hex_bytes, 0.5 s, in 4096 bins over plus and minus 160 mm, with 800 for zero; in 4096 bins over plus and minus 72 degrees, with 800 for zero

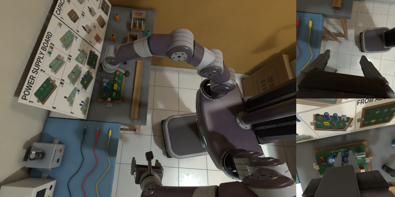R -189 716 371, -34 94 3, 7 0 100, 21. L 29 681 -58, -8 93 35, 99 13 -11, 94. Base. Camera 772, 6 94 33, 100 -6 0

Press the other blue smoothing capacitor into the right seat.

7E580484F80380A800FFF7FD8047FD800800800000800800800
